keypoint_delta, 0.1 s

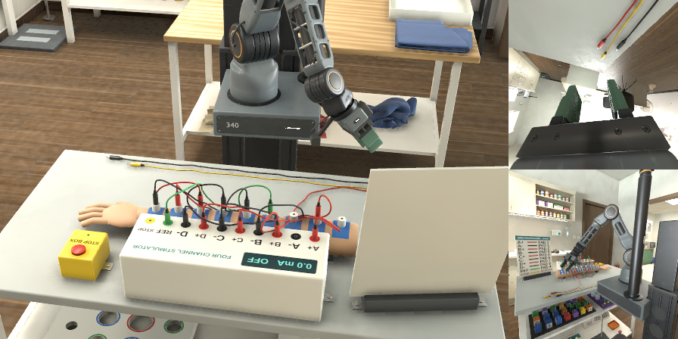R 286 863 1454, 64 77 -7, -23 28 93, 44. Base. Camera 1035, 0 54 84, 100 0 0

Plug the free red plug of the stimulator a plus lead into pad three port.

R515530508508490497523482502 B500500500
